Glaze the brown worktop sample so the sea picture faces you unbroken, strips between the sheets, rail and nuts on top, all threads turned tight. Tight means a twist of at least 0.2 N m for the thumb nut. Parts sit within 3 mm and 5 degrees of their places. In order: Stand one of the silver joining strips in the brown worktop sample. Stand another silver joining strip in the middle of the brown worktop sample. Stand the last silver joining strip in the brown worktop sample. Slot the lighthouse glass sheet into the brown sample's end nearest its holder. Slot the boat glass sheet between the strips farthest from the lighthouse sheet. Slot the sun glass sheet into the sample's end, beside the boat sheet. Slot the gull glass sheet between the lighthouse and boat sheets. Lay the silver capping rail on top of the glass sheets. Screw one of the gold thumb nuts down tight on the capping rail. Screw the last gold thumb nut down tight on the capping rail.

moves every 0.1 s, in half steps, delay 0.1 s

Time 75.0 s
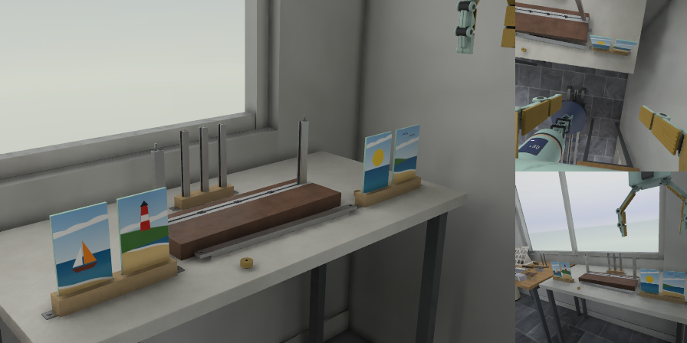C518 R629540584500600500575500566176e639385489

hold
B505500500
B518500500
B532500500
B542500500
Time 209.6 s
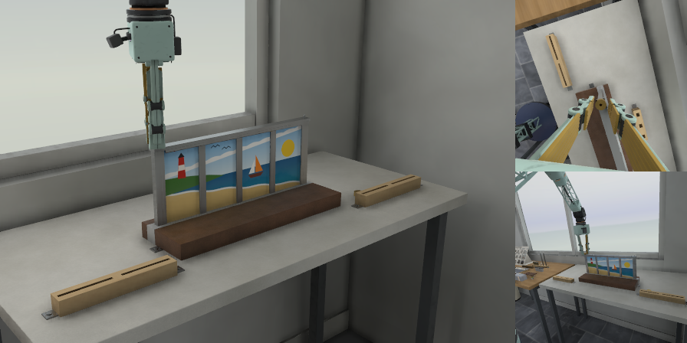C518 R448583559500600500464500593037e528430506

R500500500500420500500
R500500500499420501500
R500500500499420501500
R500500500500420500500
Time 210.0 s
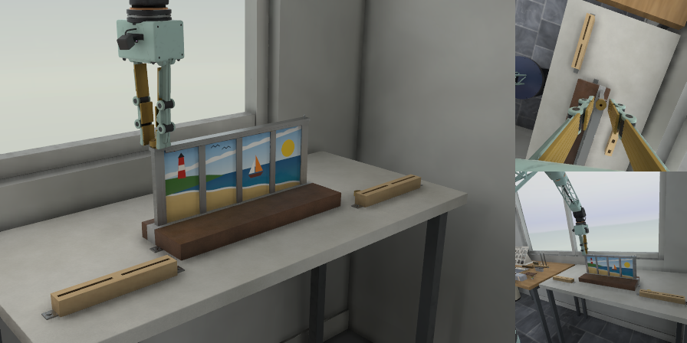C518 R448583559500600500417500556037e528430506

R500500500500418500500
R500500500500422500500
R500500500500434500500
R500500500500452500463
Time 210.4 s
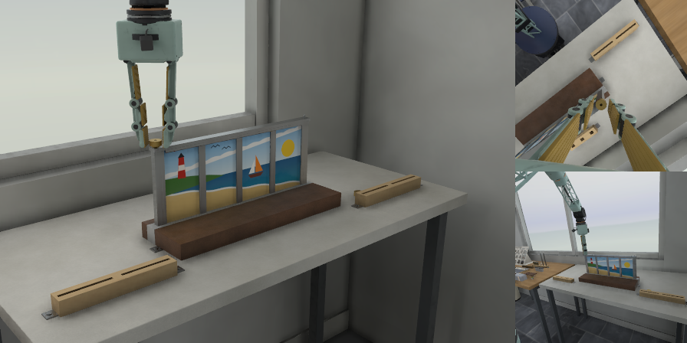C518 R448583559500600500400500501037e528430506

R500500500500474500500
hold
hold
hold
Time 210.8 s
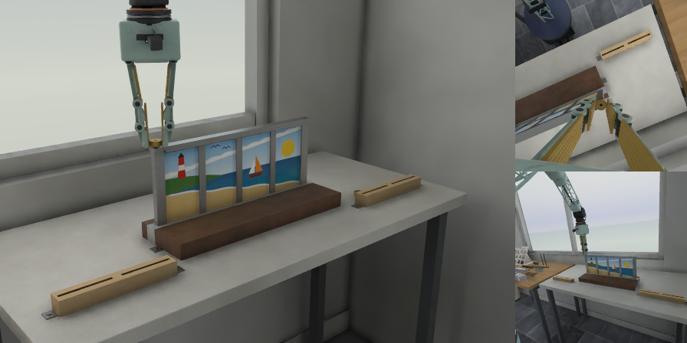C518 R448583559500600500401500484026e527430506

hold
hold
R500500500500520500500
R500500500500542500500
R500500500500560500500
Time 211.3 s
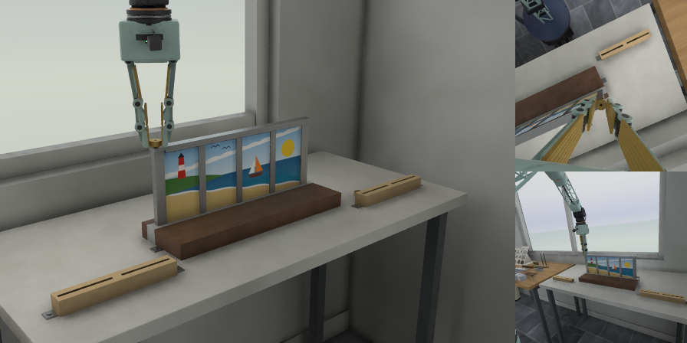C518 R448583559500600500401500490025e527430506

R500500500500574500500
R500500500500582500500
R500500500500582500500
R500500500500582500500
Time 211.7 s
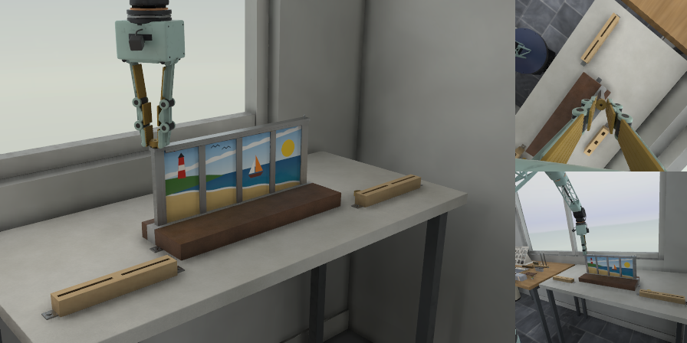C518 R448583559500600500409500541025e528430506

R500500500500582500500
R500500500500582500500
R500498500500582500500
R500498500501584499500
